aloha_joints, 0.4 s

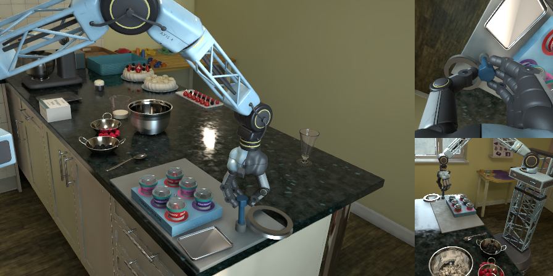R joints 53 60 23 82 -29 44 -126, 671 -484 130, 0 0 -100, -29 96 0, 33, tips 0 -23 173, 30 19 175, 0 33 179, -30 19 175. Torso joints 763. Camera -228 -998 782, 73 55 -41, 61 -79 5
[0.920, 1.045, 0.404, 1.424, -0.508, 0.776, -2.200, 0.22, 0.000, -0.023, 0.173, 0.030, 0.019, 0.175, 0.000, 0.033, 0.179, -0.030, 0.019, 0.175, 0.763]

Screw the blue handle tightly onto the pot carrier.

[0.940, 0.960, 0.443, 1.469, -0.498, 0.826, -2.248, 0.12, 0.000, -0.013, 0.170, 0.030, 0.016, 0.175, 0.000, 0.015, 0.175, -0.030, 0.016, 0.176, 0.763]
